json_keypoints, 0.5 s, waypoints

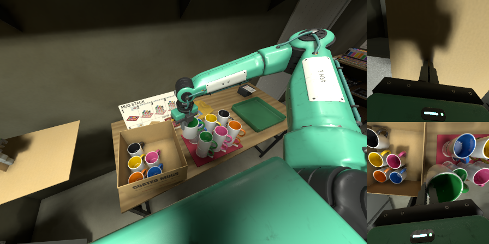R 481 -176 341, 1 1 -100, 20 -98 -1, 7. L 557 513 358, -1 0 -100, 2 -100 0, 2. Base. Head -22 48. Camera 129 -29 802, 62 -25 -75, -37 -93 0
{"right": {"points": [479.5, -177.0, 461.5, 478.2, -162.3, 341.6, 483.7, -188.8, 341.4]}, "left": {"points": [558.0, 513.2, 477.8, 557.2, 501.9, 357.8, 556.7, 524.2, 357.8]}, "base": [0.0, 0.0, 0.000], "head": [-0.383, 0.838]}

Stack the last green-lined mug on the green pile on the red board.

{"right": {"points": [486.7, -258.7, 461.9, 491.9, -249.1, 342.0, 484.4, -267.6, 341.9]}, "left": {"points": [557.9, 513.4, 478.2, 557.2, 503.2, 358.2, 556.7, 523.2, 358.2]}, "base": [0.0, 0.1, 0.000]}
